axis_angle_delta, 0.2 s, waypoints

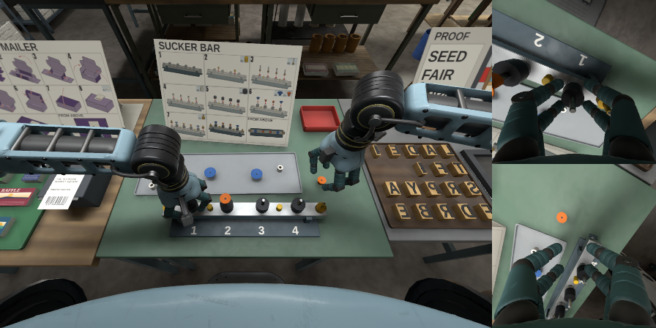R 362 -194 136, 0 0 -100, -92 -40 0, 33, tips 19 -24 131, 19 26 132, -19 24 132, -19 -24 132. L 309 139 80, 0 1 -100, -40 92 0, 28, tips 19 22 131, 19 -22 131, -19 -22 131, -19 22 131. Base. Head 0 57. Camera 123 0 560, 54 0 -84, 0 -100 0

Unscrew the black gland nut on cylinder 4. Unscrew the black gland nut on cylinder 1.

right position: -1.4 1.6 0.1; rotation: 0.00 0.00 -1.00 20.5; gripper: 2.4; thumb: 0.0 0.6 -0.2; index: 0.0 -0.6 -0.2; middle: 0.0 -0.6 -0.2; ring: 0.0 0.6 -0.2
left position: 0.0 0.0 0.0; gripper: 2.8; thumb: 0.0 0.0 0.0; index: 0.0 0.0 0.0; middle: 0.0 -0.1 0.0; ring: 0.0 0.0 0.0
base: 0.0 0.0 0.0
head: -0.1 0.0
